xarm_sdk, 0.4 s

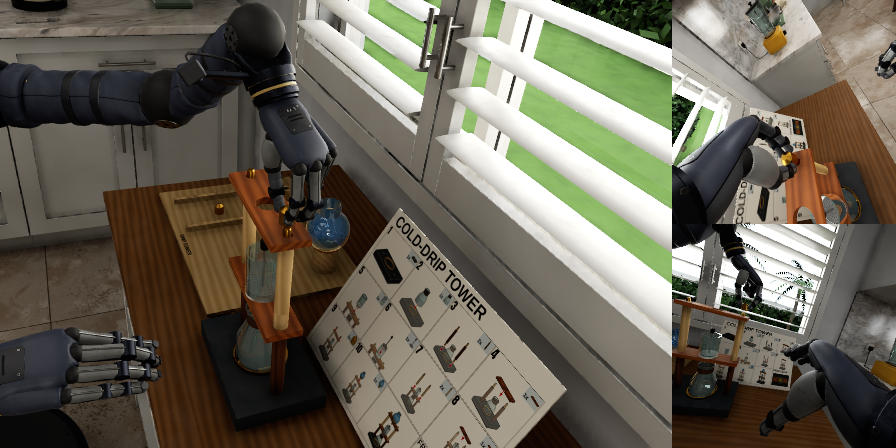R 579 -166 1040, 30 61 -73, 77 30 57, 96, tips 15 -12 123, 21 106 124, 4 106 125, -13 107 122, -28 104 102. L 684 86 1138, -1 2 -100, -87 50 2, 14, tips 16 -31 125, 24 -60 126, 6 -61 125, -10 -43 56, -22 -41 51. Base. Camera 916 -548 1562, -21 81 -55, 94 31 10
right.set_servo_cartesian([578.6, -166.0, 1040.2, 142.2, -22.1, 128.0])
right.set_gripper_position(850)
right.move_thumb(15.0, -12.0, 123.1)
right.move_index(21.1, 105.7, 124.2)
right.move_middle(4.0, 106.3, 125.3)
right.move_ring(-12.5, 106.7, 121.6)
right.move_little(-28.1, 104.4, 102.2)
left.set_servo_cartesian([684.4, 86.0, 1138.4, 178.8, 0.7, -120.0])
left.set_gripper_position(127)
left.move_thumb(15.9, -31.2, 124.7)
left.move_index(23.7, -60.4, 125.6)
left.move_middle(6.5, -60.6, 124.9)
left.move_ring(-10.1, -43.0, 55.7)
left.move_little(-21.8, -41.4, 50.6)
base.move(0.0, 0.0, 0.0)

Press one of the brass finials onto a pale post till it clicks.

right.set_servo_cartesian([578.5, -165.7, 1040.3, 142.2, -22.1, 128.0])
left.set_servo_cartesian([684.9, 86.2, 1126.6, 178.8, 0.7, -120.0])
left.set_gripper_position(0)
left.move_thumb(18.0, -46.3, 119.5)
left.move_index(22.1, -51.9, 122.9)
left.move_middle(6.2, -54.0, 122.2)
left.move_ring(-10.2, -43.3, 55.5)
left.move_little(-21.1, -40.6, 51.2)
base.move(-0.1, 0.0, 0.0)
